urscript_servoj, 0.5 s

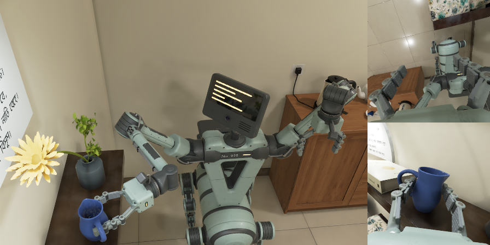R joints -20 138 35 91 -135 85 86, 620 -518 1318, 51 -86 0, -86 -51 0, 69. L joints -5 146 49 86 -29 115 -140, 356 215 1244, 0 0 -100, 0 -100 0, 116. Torso joints 276. Camera 1180 -340 2049, -79 8 -61, 10 100 0
servoj([-0.3445, 2.4054, 0.6081, 1.5844, -2.3565, 1.4805, 1.4959]) # right
rq_move(103) # right
servoj([-0.0909, 2.5462, 0.8509, 1.4952, -0.5031, 2.0091, -2.4500]) # left
rq_move(0) # left
set_torso([0.276])

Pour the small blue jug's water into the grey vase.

servoj([-0.3425, 2.4051, 0.6079, 1.5858, -2.3566, 1.4812, 1.4958]) # right
rq_move(56) # right
